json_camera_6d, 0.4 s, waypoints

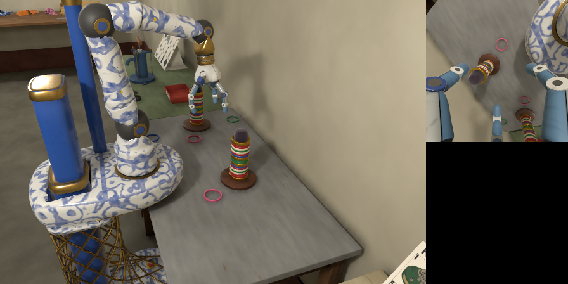R -5 -126 1154, 12 90 41, -73 -20 65, 110, tips 0 -63 147, 54 32 147, -54 32 146. Base. Camera 837, 2 -85 -52
{"arm": {"position": [-0.005, -0.126, 1.154], "rotation": [-0.674, 0.376, -0.635, -0.729, -0.204, 0.653], "gripper": 0.110, "thumb": [0.000, -0.063, 0.147], "index": [0.054, 0.032, 0.147], "middle": [-0.054, 0.032, 0.146]}, "base": [0.000, 0.000, 0.000]}

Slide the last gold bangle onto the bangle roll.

{"done": true}
